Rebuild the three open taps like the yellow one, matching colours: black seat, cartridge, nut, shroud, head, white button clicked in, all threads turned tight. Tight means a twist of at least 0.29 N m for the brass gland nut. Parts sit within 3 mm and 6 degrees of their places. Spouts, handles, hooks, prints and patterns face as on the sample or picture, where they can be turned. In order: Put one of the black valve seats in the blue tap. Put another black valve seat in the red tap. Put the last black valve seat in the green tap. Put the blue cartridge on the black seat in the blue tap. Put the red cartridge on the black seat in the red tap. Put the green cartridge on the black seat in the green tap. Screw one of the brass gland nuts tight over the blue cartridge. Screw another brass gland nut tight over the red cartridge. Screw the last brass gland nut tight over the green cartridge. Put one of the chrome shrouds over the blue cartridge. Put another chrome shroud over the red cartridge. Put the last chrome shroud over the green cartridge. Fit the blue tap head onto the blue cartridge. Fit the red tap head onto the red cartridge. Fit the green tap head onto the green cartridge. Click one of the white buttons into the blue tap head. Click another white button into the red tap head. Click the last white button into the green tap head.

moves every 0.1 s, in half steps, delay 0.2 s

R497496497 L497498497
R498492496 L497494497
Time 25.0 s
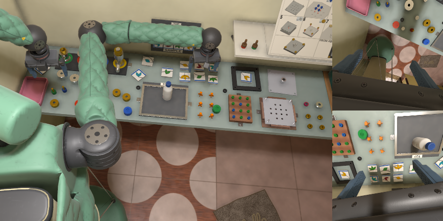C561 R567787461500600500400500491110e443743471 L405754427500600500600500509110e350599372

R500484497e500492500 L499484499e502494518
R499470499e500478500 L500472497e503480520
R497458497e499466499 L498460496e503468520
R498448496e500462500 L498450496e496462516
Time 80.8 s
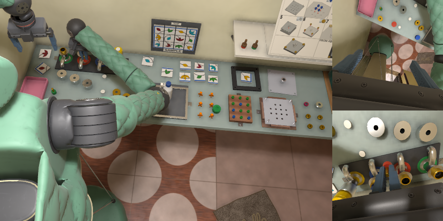C561 R418817504500600499400500508008e507784423 L405714427500600500600500509110e350559371

R477506547
R486508529
R492506511
hold
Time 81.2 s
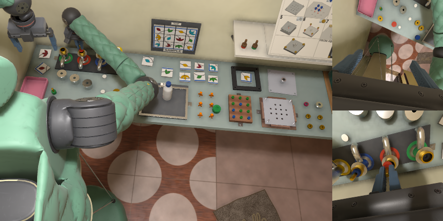C561 R412818517500600499400500508008e499782429 L405714427500600500600500509110e350559371

hold
hold
R500506497
R499514499
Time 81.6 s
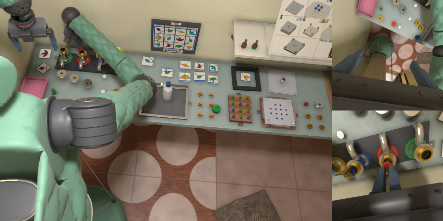C561 R411819518500600500400500508008e499782429 L405714427500600500600500509110e350559371

R499516499
R499512499
R500510497
R498512496
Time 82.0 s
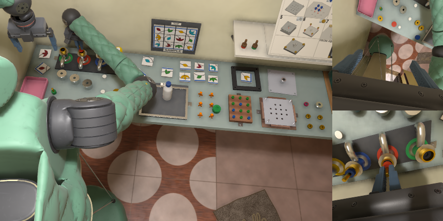C561 R412822519500600500400500508008e498783428 L405714427500600500600500509110e350559371

R497514497
R499516499
R499518499
R500520497
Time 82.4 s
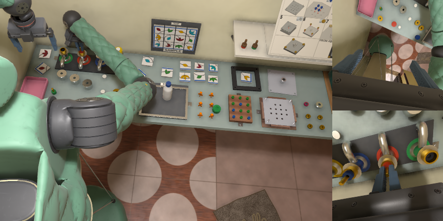C561 R411825518500600500400500508008e498783428 L405714427500600500600500509110e350559372

R500522497
hold
hold
R500512497
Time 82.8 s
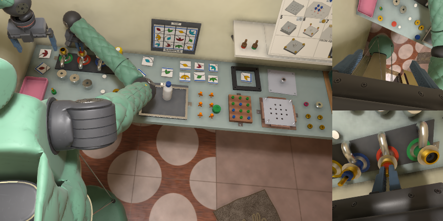C561 R411825518500600500400500508008e498783428 L405714426500600500600500509110e350559372

R500504497
R500500497
R500498497500502500518
hold
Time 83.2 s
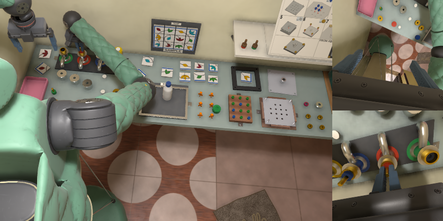C561 R411825519500600500400500508008e498783428 L405715427500600500600500509110e350559372

hold
R498496496501500499500
R497492497
R499482499e499488513
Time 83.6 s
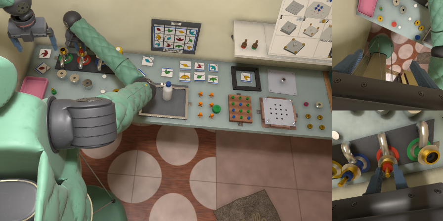C561 R412825518500600500400500509026e498784427 L405714427500600500600500509110e350559371

R497468497
R496456490
R488454478
R476464458
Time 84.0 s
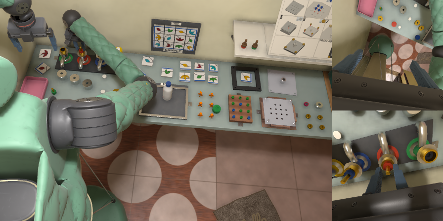C561 R411821518500600500400500509026e499782429 L405714427500600500600500509110e350559371

R462482436
R453504416
R451518409
R448530403
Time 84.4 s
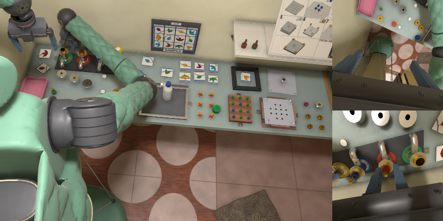C561 R405816506500600500400500509026e498785425 L405714427500600500600500509110e350559371

R447534405500500500503
R449534409
R449536406500500500504e482530464
R450536405e481530465
